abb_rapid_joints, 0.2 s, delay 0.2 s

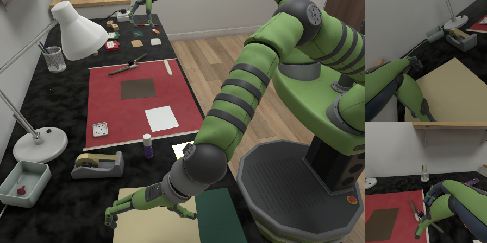R joints 68 32 52 88 -19 28 7, 679 -525 192, 19 46 -87, 93 -37 0, 70, tips 15 -2 145, 23 84 144, 6 84 144. L joints -21 62 -68 79 86 47 -79, 778 385 62, 0 -2 -100, -99 16 0, 118, tips 15 51 124, 23 -134 127, 6 -134 126. Torso joints 377. Camera 788 730 661, -17 -74 -65, -97 23 0
T_ROB_R: MoveAbsJ [67.8,31.9,52.1,87.7,-19.2,27.6,6.8], vmax, fine, tool0;
T_ROB_R: g_MoveTo 70.5;
T_ROB_R: Set_thumb [15.0,-1.6,144.6];
T_ROB_R: Set_index [23.1,84.0,143.8];
T_ROB_R: Set_middle [6.1,83.8,144.0];
T_ROB_L: MoveAbsJ [-20.8,62.4,-68.2,79.3,85.7,46.7,-78.7], vmax, fine, tool0;
T_ROB_L: g_MoveTo 118.1;
T_ROB_L: Set_thumb [15.3,50.6,123.6];
T_ROB_L: Set_index [23.3,-134.2,126.8];
T_ROB_L: Set_middle [6.1,-134.5,126.4];
Set_torso [376.5];

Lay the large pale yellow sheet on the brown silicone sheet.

T_ROB_R: g_MoveTo 118.1;
T_ROB_R: Set_thumb [15.0,-27.7,141.1];
T_ROB_R: Set_index [23.1,109.7,144.0];
T_ROB_R: Set_middle [6.1,110.0,144.2];
T_ROB_L: MoveAbsJ [-18.1,66.3,-64.5,79.9,91.7,43.3,-84.2], vmax, fine, tool0;
T_ROB_L: Set_thumb [15.4,51.1,123.1];
T_ROB_L: Set_index [23.3,-133.5,127.4];
T_ROB_L: Set_middle [6.0,-133.7,127.2];
